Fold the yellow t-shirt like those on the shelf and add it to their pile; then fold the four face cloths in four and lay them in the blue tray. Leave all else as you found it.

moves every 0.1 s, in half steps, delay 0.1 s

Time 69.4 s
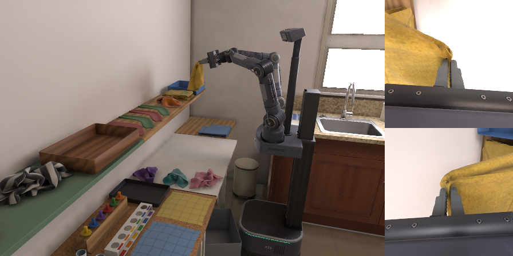C519 R521561792405530510529595491007e655554804 L513561764415529544471405509003e607555671

R582554458488508468500 L575554461488508468500
R577558461488508466500 L570558461488508466500
R574558460488510468500 L566560461488510466500
R558556458490516472500 L542556467488516472500
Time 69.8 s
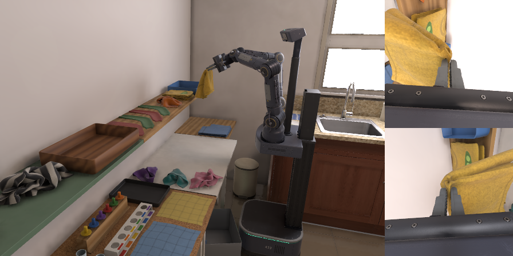C519 R539574783416553513550584480007e660554805 L530574755429553546450416520003e614555664

R542556456490522476500 L519556468490522476500
R527556456491526478500 L502558469491526478500
R525558457490528481500 L500558470490528481500
R526554459490528481500 L503554471488528481500
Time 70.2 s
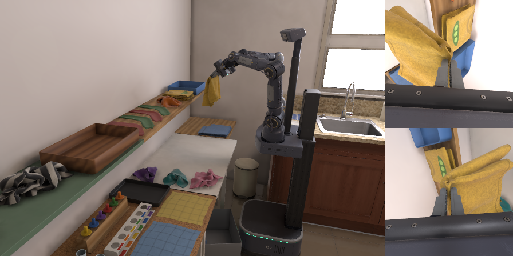C519 R546586774429567522558574465006e655553801 L532586749446567552442426535003e616555661

R528556458488528481500 L505556472486528482500
R527556456486528482500 L504556474486528482500
R526556459486526482500 L502554475487526484500
R525554457484526483500e471500462 L505554476487528484500
